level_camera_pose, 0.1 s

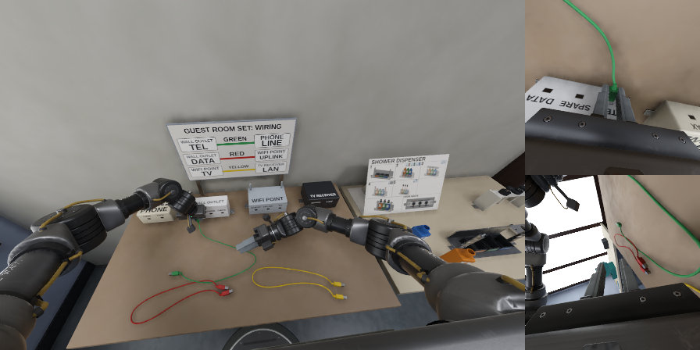R -80 653 276, -91 26 -33, 24 97 9, 26. L -303 725 446, -2 97 25, -100 0 -9, 14. Base. Camera 1621, 0 70 72, 100 0 0
R480663319409526467524597509026 L424681362498597525400500491014 B500500500

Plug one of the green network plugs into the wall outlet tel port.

L424681364498597525400500491000
